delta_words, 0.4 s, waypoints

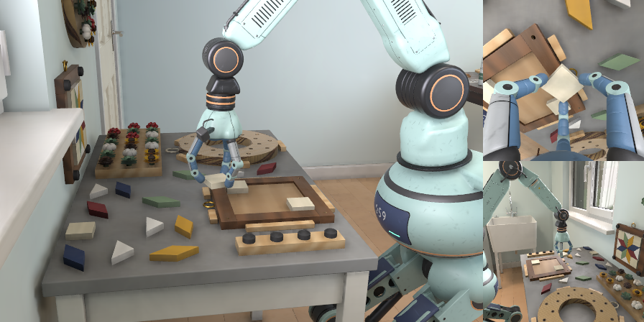R -46 367 992, -4 100 0, -66 -3 75, 55, tips 0 -36 146, 31 17 146, -31 18 146. Base. Camera 443, 0 32 95, 100 -1 0

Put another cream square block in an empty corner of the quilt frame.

R right 118 down 3 away 78 cw 11 close 15t500504499i495498499m506497499
